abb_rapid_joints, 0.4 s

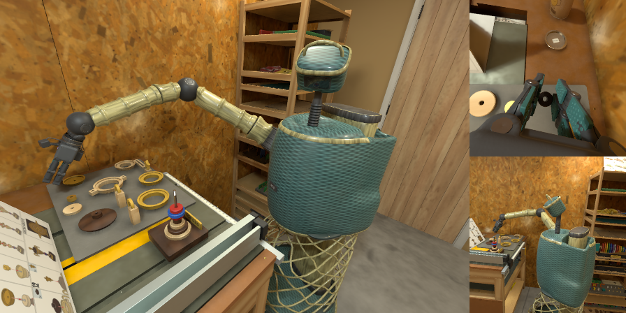R joints 123 28 46 73 -69 -46 27, 1031 -218 975, 54 9 -84, 16 -99 0, 24. Torso joints 474. Base. Camera 658 668 1401, -34 -84 -41, -93 36 4
MoveAbsJ [123.2,27.8,46.3,72.8,-68.6,-45.8,27.2], vmax, fine, tool0;
g_MoveTo 24.2;
Set_torso [474.0];
Set_base [0.0,0.0,0.0];

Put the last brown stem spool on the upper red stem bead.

MoveAbsJ [129.7,28.5,46.9,84.3,-70.0,-46.6,32.6], vmax, fine, tool0;
g_MoveTo 0.0;
